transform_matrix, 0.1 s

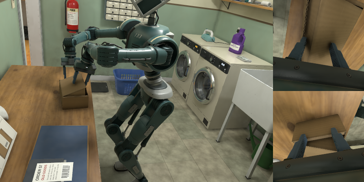R 448 -115 884, 0 34 -94, -100 -1 -1, 60. L 414 9 908, 27 0 -96, 96 1 27, 56. Base. Camera 585 1139 1463, -38 -81 -45, -92 36 14
right matrix: 0.015 -1.000 0.000 0.448 -0.939 -0.014 0.343 -0.115 -0.343 -0.005 -0.939 0.884; gripper: 0.060
left matrix: -0.010 0.964 0.267 0.414 1.000 0.011 -0.003 0.009 -0.006 0.267 -0.964 0.908; gripper: 0.056
base: 0.000 0.000 0.000

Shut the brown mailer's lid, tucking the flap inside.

right matrix: 0.014 -1.000 -0.006 0.446 -0.944 -0.015 0.331 -0.115 -0.331 0.001 -0.944 0.875
left matrix: -0.011 0.965 0.263 0.402 1.000 0.012 -0.003 0.008 -0.006 0.263 -0.965 0.894; gripper: 0.070
